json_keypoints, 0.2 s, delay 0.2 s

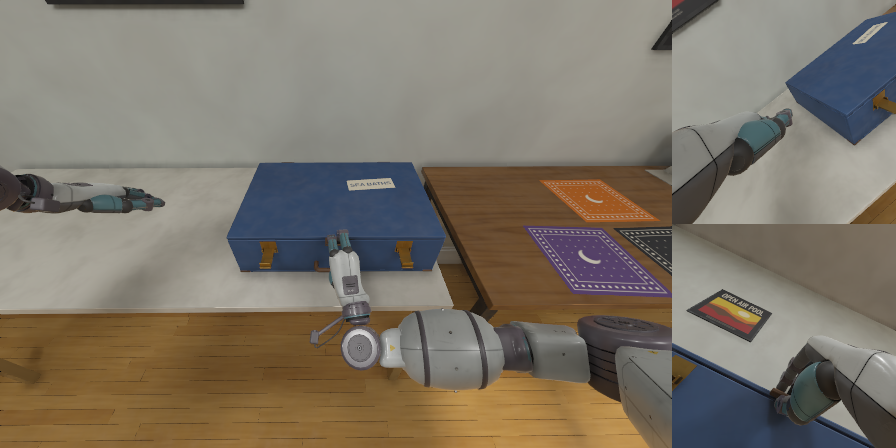R 645 4 155, 96 17 -24, 24 0 97, 5, tips 21 46 153, 29 71 154, 5 72 154. L 611 484 231, 0 0 -100, -99 14 0, 23, tips 79 -120 97, 32 -161 136, 6 -167 144. Base. Head 0 43. Camera 202 -1 642, 73 0 -68, 0 -100 0
{"right": {"points": [530.5, -16.9, 184.2, 642.2, 3.7, 143.4, 648.2, 3.8, 167.5], "thumb": [21.4, 46.0, 152.6], "index": [29.2, 70.7, 153.7], "middle": [5.3, 71.7, 153.9]}, "left": {"points": [610.9, 484.5, 350.9, 590.3, 487.3, 230.8, 632.6, 481.2, 231.0], "thumb": [78.6, -120.5, 96.8], "index": [32.0, -160.6, 136.2], "middle": [5.9, -166.7, 144.5]}, "base": [0.0, 0.0, 0.000], "head": [0.000, 0.750]}

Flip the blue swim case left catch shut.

{"right": {"points": [531.6, -15.0, 184.0, 643.8, 5.6, 145.5, 648.7, 5.7, 164.8], "thumb": [26.1, 57.4, 148.7], "index": [29.1, 67.7, 152.8], "middle": [5.4, 69.7, 153.8]}, "left": {"points": [610.8, 485.2, 350.6, 601.4, 486.3, 230.5, 621.2, 483.4, 230.6], "thumb": [30.8, -56.7, 100.2], "index": [25.1, -65.4, 155.1], "middle": [8.2, -53.9, 96.9]}, "base": [0.1, 0.0, 0.000]}
